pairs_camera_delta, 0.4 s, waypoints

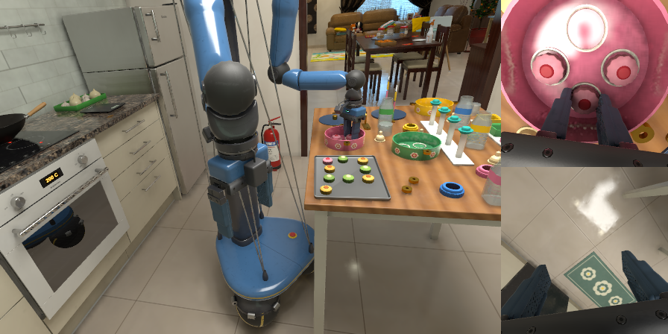R -7 83 515, 10 87 48, 68 -41 61, 94. L 417 -133 1190, 10 87 48, -42 -40 81, 35. Base. Camera 519, -10 -87 -48

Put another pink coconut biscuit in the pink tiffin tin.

R: position x=+0 y=+0 z=+0 | L: position x=+0 y=+0 z=+0 rotation rx=+0.4 ry=+0.6 rz=+0.5 grip=+8 | base forward=+0 left=+0 turn_left=+0.0
